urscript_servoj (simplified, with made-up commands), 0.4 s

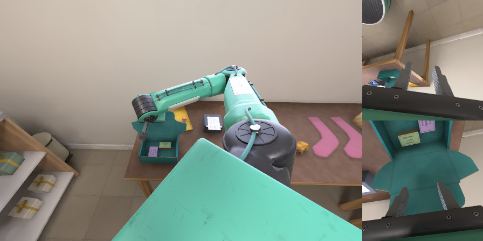R joints 68 64 -80 131 50 -103 117, 485 -349 247, 31 -39 -87, 80 60 1, 57. L joints 53 45 -42 73 93 -90 -72, 678 327 228, 1 -57 -82, 100 1 0, 40. Torso joints 748. Base. Head -52 46. Camera 105 -63 740, 42 -54 -72, -79 -62 0
right: servoj([1.1885, 1.1106, -1.3894, 2.2897, 0.8677, -1.8023, 2.0367])
right: rq_move(123)
left: servoj([0.9290, 0.7818, -0.7278, 1.2795, 1.6216, -1.5650, -1.2481])
left: rq_move(161)
set_torso([0.748])
set_base([0.000, 0.000, 0.0000])
set_head([-0.9053, 0.8083])

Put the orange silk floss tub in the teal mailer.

right: servoj([1.2377, 1.3938, -1.3013, 2.2994, 0.9647, -1.6322, 1.7046])
set_base([0.000, 0.000, 0.0002])
